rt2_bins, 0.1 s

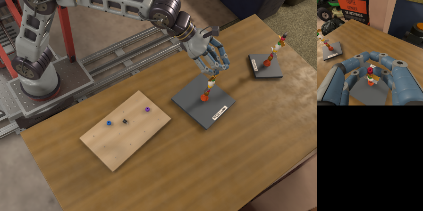R 867 426 222, 64 48 -60, 60 -80 0, 0, tips 18 -7 146, 18 6 146, -18 13 147, -18 -14 147. Camera 1207 -160 1011, -35 37 -86, 58 81 11

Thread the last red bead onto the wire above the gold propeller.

0 128 128 126 128 128 128 255 128 128 128 128 128 128 128 128 128 128 128 128
